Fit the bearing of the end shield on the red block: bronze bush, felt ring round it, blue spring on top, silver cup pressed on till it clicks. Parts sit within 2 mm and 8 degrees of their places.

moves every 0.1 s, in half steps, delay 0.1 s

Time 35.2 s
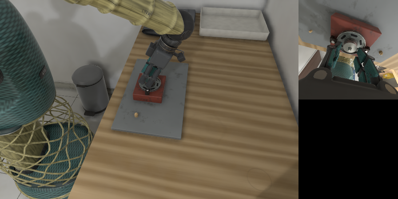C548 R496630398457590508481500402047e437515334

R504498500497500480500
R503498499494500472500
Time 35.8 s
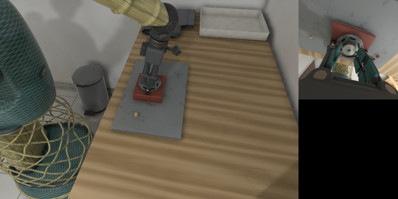C548 R498630398485599504481501402047e423503339

R504498501494500476500
R502500501497500486500
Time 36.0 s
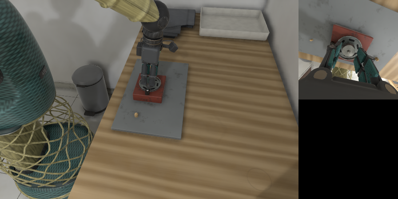C548 R499629398497600501481501402047e419500343

hold
hold
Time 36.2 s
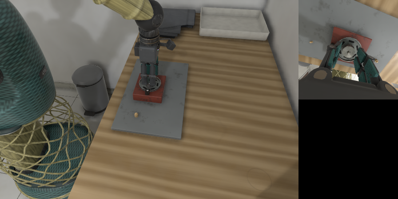C548 R498629398500600501481501402047e418499344

R501500498500500500473
hold
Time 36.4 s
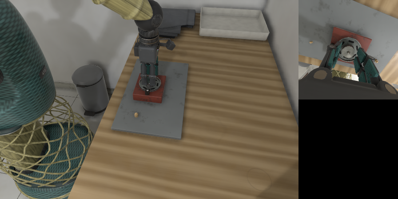C548 R499629398500600501481501402047e418499344

hold
hold
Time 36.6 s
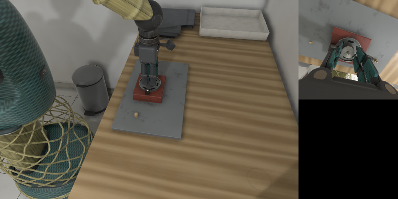C548 R499629398500600501481501402020e418499343

hold
R499504502
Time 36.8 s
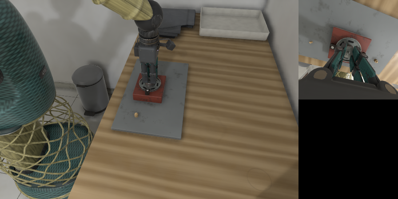C548 R499629398500600501481501402020e418499343

R499510502
R500514500
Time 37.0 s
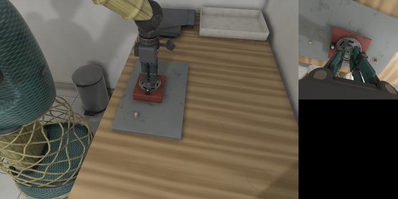C548 R498630398500600501481501402020e419499344

R500520500
R500526500
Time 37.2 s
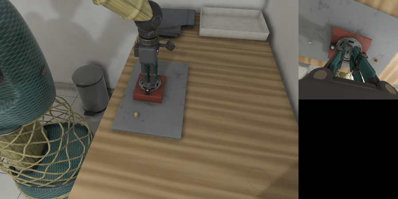C548 R498630398500600501481501402020e419499344

R500530500
hold
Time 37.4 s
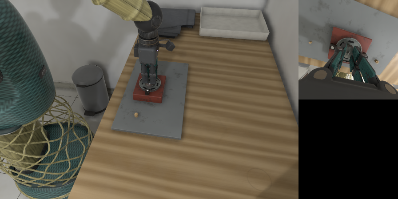C548 R498630398500600501481501402020e419499344

R500530500
hold
hold
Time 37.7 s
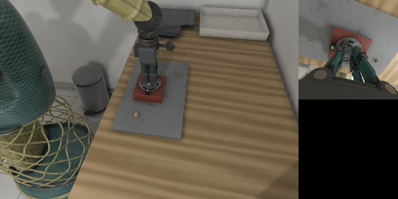C548 R498630398500600501481501402020e419499344

R500518500e507506498
R500502500500500500540e500502496
R500474500500500500540e487492491
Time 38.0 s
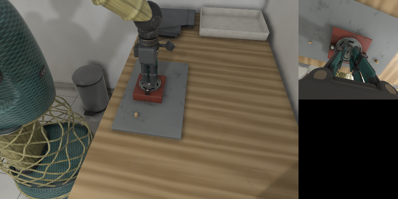C548 R498630398500600501481501402020e418499344

R500442500500500500540e473484487
R499424502500500500537e465482486
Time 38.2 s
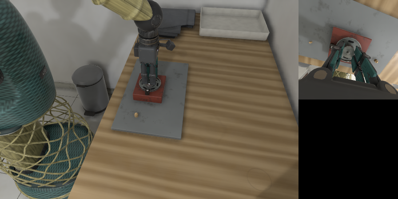C548 R499626398500600501481501402056e415498342

R497430501e468484488
R500446500e476488491
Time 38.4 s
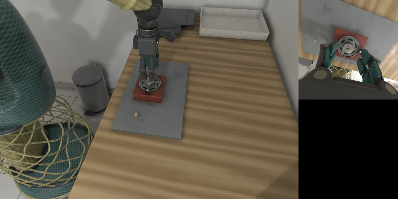C548 R498616398500600501481501402080e412496341

R500464500e485494494
R500484500
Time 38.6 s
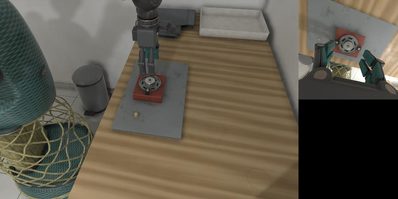C548 R498612398500600501481501402080e410495340

hold
hold
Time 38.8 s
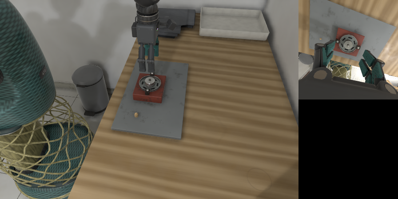C548 R498611398500600501481501402080e409495340

hold
R499500502
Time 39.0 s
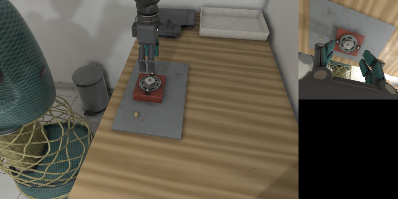C548 R498611398500600501481501402080e409495340

hold
hold
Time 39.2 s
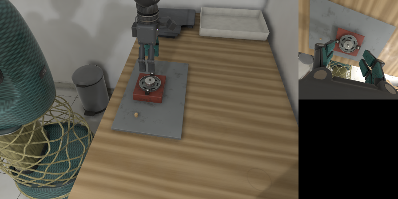C548 R498611398500600501481501402080e409495340

hold
R500500500
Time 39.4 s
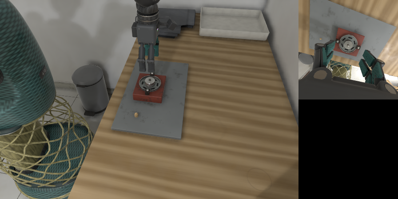C548 R498611398500600501481501402080e409495340

hold
hold
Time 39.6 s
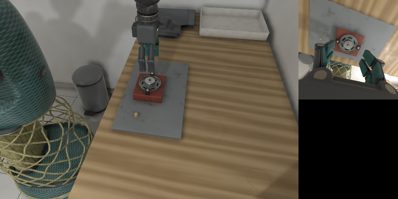C548 R498611398500600501481501402080e410495340

done
